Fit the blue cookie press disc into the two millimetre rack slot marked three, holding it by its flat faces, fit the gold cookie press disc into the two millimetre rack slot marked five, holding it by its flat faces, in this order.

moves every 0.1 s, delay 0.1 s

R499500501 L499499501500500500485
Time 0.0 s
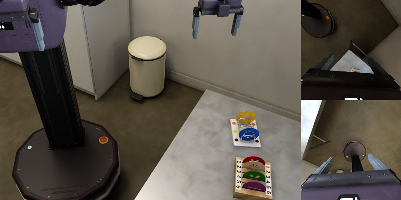C545 R422609399500600500401500486110e350544424 L546639462500600500599500514110e475549437

L500500497500503500500
L502502490500507500471
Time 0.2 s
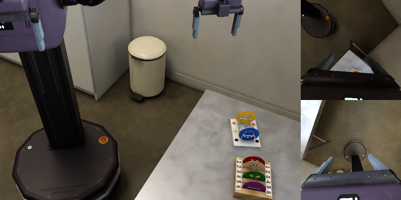C545 R422609399500600500401500486110e350544424 L546639461500600500599500512110e475549437

R498499501 L505504481500514500500
L507506471500521500460
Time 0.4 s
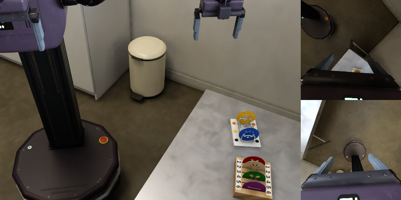C545 R422609399500600500401500486110e350544424 L548640457500600500600500502102e476550436

L509507465500525500464
L510508462499528500464
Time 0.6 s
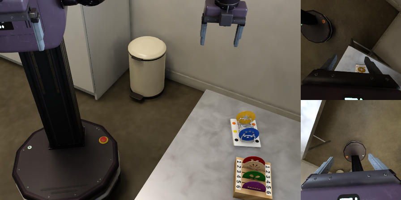C545 R422609399500600500401500486110e350543424 L550642449500600501598501483073e477552434

L511508461499529500500
L511508461500528499478
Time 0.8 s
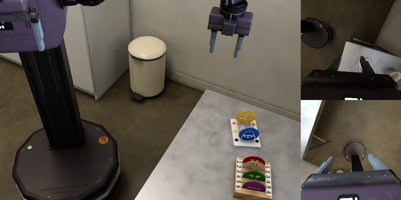C545 R422609399500600501401500486110e350543424 L553644440499600500592501461052e479555432

L510509461499528499500
L510509461499528500484
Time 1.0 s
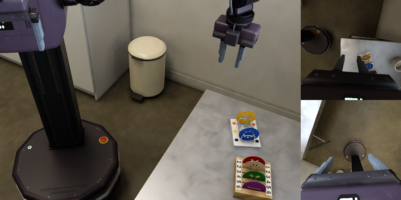C545 R422609399500600500401500486110e350543424 L555646431500600500581500442037e481558430

L511509462500528500500
L511510462500528499500
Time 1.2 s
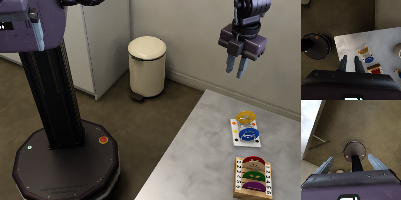C545 R422609399500600500401500486110e350543424 L558648422499600501567501426022e484561429

L510511462499529499500
L510512462499529500500
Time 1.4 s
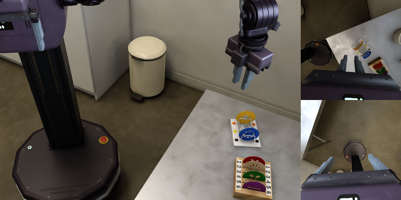C545 R422609399500600500401500486110e350543424 L561651414500600501548501412022e487565427

L510515464499528500500
L510518466499527500500
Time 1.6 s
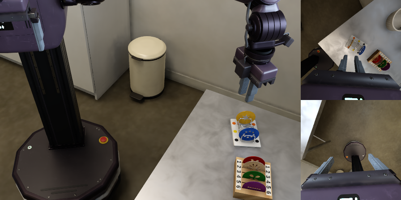C545 R422609399500600500401500486110e350543424 L563655405500600500528500404022e491570427

L507520472499525500500
L505521481499521499500
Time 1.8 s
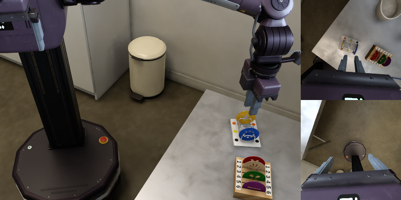C545 R422609399500600500401500486110e350543424 L565659398499600500508500400022e496576427

L502516490499515499500
L500509497500508499500
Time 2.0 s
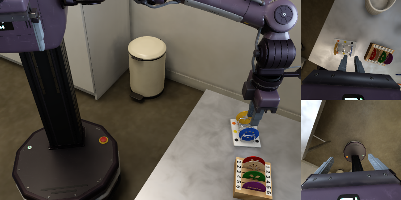C545 R422609399500600500401500486110e350543424 L566664396500600500496500400022e497580426

L498503500
hold
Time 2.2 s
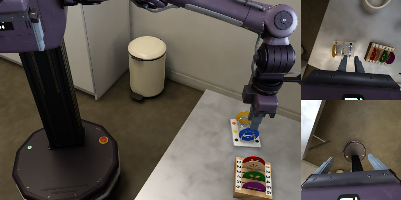C545 R422609399500600500401500486110e350543424 L566665395500600500493500400022e497581426

hold
hold
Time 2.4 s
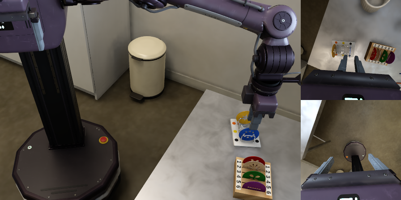C545 R422609399500600500401500486110e350543424 L566665395500600500493500400022e497581426

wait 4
L498498502
L497498503
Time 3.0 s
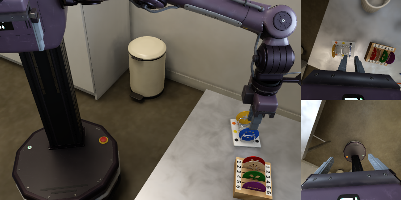C545 R422609399500600500401500486110e350543424 L566665395500600500494500400022e497580426

hold
hold
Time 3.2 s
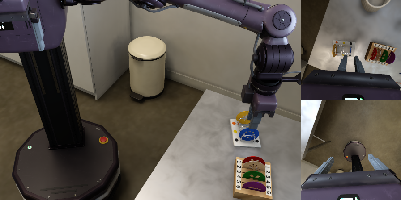C545 R422609399500600500401500486110e350543424 L566664396500600500494500400022e497580425

hold
L499505502
L498512503500501500500
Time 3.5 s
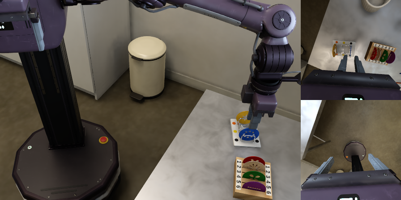C545 R422609399500600500401500486110e350543424 L566665396500600500494500400022e497581425

L498516503
L498517502
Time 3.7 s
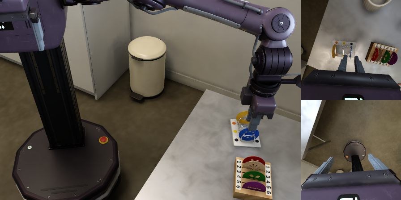C545 R422609399500600500401500486110e350543424 L566668396500600500493500400022e497583424

L498514502
L499509501
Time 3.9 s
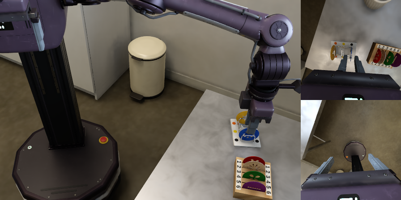C545 R422609399500600501401500486110e350543424 L566672396500600500493500400022e497584424

hold
hold
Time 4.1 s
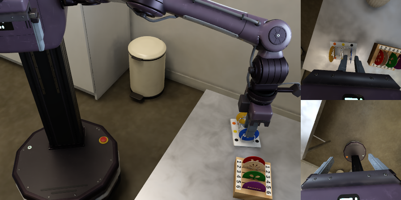C545 R422609399500600501401500486110e350543424 L566674396500600500493500400022e497585424

L498498501499500500478
hold
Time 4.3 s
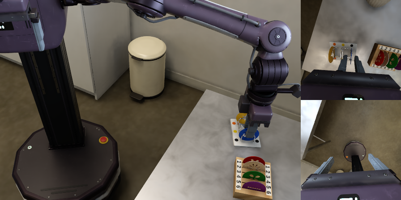C545 R422609399500600500401500486110e350543424 L566674396500600500493500400022e497585424

L498499501500500500500
hold
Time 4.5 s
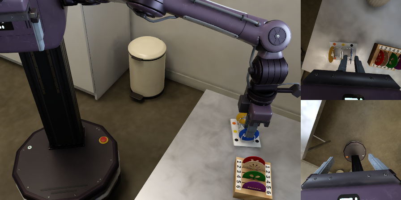C545 R422609399500600500401500486110e350543424 L566674396500600500493500400022e497585424

L499499502
hold
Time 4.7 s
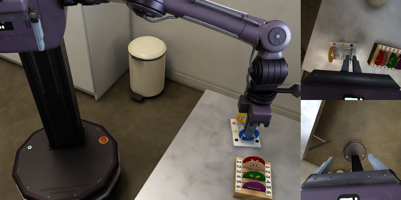C545 R422609399500600501401500486110e350543424 L566674396500600500493500400000e497585424

hold
hold
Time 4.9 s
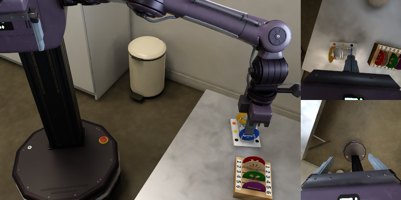C545 R422609399500600500401500486110e350543424 L566674396500600500493500400000e497585424

L498494501
L498487501
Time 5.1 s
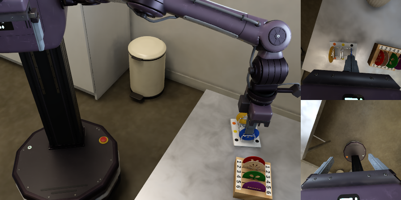C545 R422609399500600501401500486110e350543424 L566674397500600500493500400000e497585424

L498478501
L498472500500500499500
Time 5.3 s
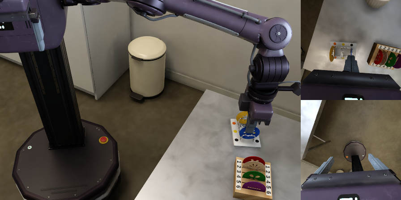C545 R422609399500600501401500486110e350543424 L566670396500600500493500400000e497582424

L497471492499502496500
L496475482499503492500
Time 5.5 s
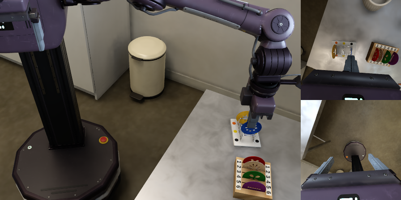C545 R422609399500600500401500486110e350543424 L566664396501600499493500400000e494579424

L494483470499504489500
L492492462498505487500
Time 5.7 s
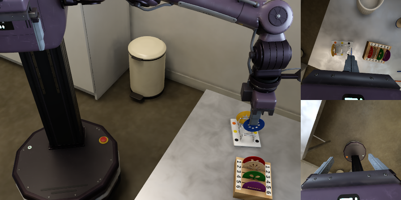C545 R422609399500600500401500486110e350543424 L565659391509600498490499401000e488578421

L492498459498505487500
L493501461499505488500
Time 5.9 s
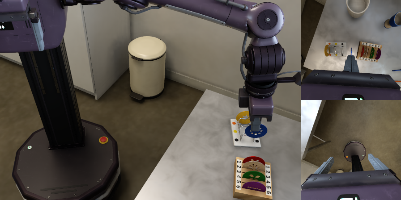C545 R421609399500600501401500486110e350543424 L564658381518598497486499401000e482579416

L494502466499505490500
L494501473498503491500
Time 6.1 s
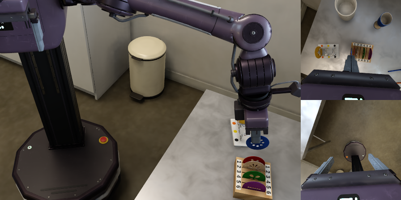C545 R422609399500600501401500486110e350543424 L563659372527596495482500402000e478582414

L496500484498502494500
L497499493499501497500
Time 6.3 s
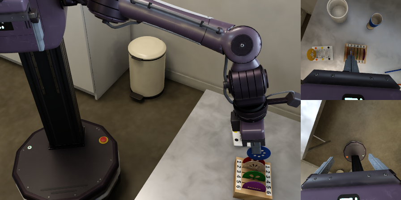C545 R422609399500600501401500486110e350543424 L562659367532594493480500402000e475583412

hold
hold
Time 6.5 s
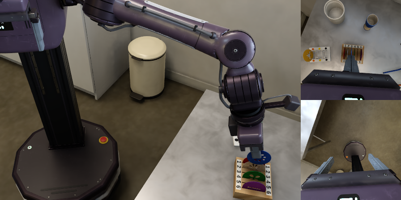C545 R422609399500600500401500486110e350543424 L561659366533594493479500402000e474583412

L499499501
L499499501
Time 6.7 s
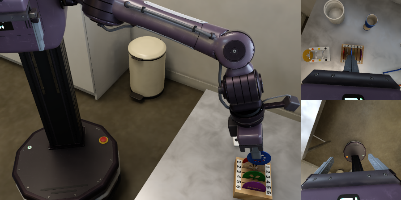C545 R422609399500600500401500486110e350543424 L562660366533594493479500402000e474583412

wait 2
L499505501
L500512500
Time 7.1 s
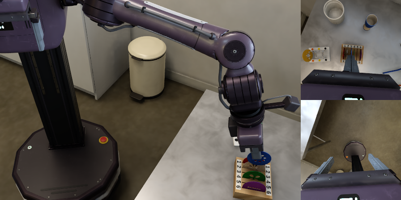C545 R422609399500600500401500486110e350543424 L562660366533594493479500402000e474584412

L500517500
R499500501 L499517501
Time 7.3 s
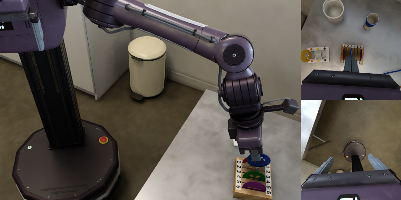C545 R422609399500600500401500486110e350543424 L562663365533594493479500402000e475586411

L498512501
L498506501
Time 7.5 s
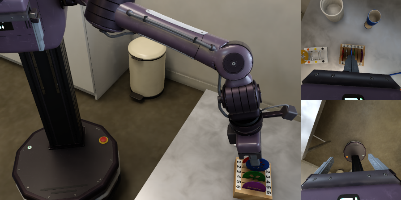C545 R422609399500600501401500486110e350543424 L562667365533594493479500402000e475588411

L498502501
hold
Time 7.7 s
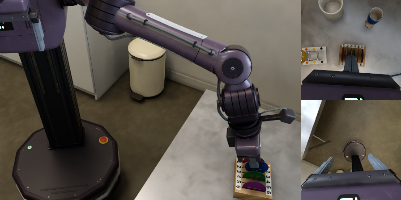C545 R422609399500600501401500486110e350543424 L562669365533594493479500402000e475588410

hold
hold
hold
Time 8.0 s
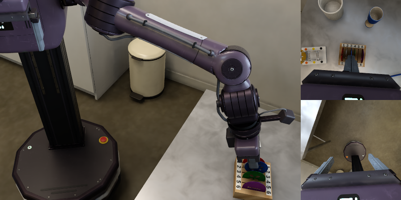C545 R422609399500600501401500486110e350543424 L562669365533594493479500402000e475588410

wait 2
L499499502
L499500502
L499501502
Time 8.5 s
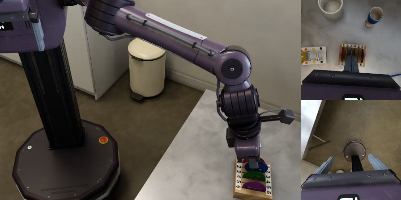C545 R422609399500600500401500486110e350543424 L562669365533594493479500402000e475588410

L499502501
L498503501
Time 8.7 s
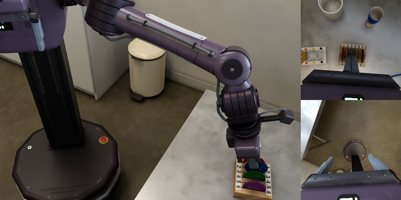C545 R422609399500600500401500486110e350543424 L562669365533594493479500402000e475589410

L498504501
L498504501
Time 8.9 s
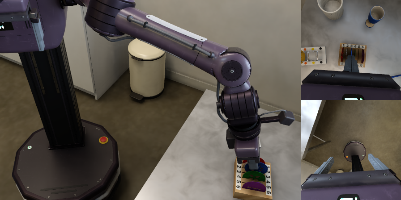C545 R422609399500600500401500486110e350543424 L562670365533594493479500402000e475589410

L499504502
L499504502
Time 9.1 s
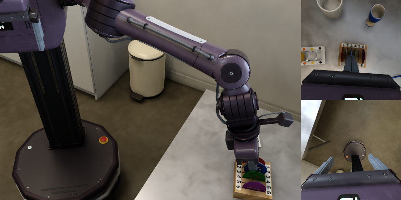C545 R422609399500600500401500486110e350543424 L562672365533594493479500402000e475590410

L499504501
L499504501
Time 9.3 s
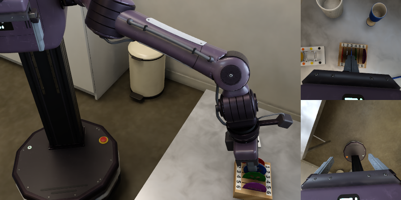C545 R422609399500600500401500486110e350543424 L562673366533594493479500402000e475591410

L499504501
L498503501
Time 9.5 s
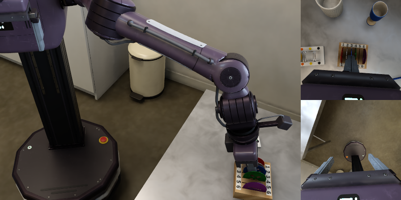C545 R422609399500600500401500486110e350543424 L562674365533594493479500402000e475591410

L498502501
L498502501
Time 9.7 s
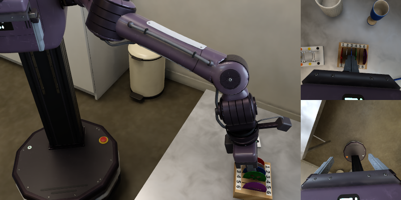C545 R422609399500600500401500486110e350543424 L562675365533594493479500402000e475592410

L499502501
L499504501
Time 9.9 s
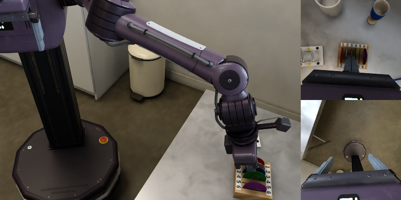C545 R421609399500600500401500486110e350543424 L562675365534594493479500402000e475592410

L499505501
L499500501500500500500
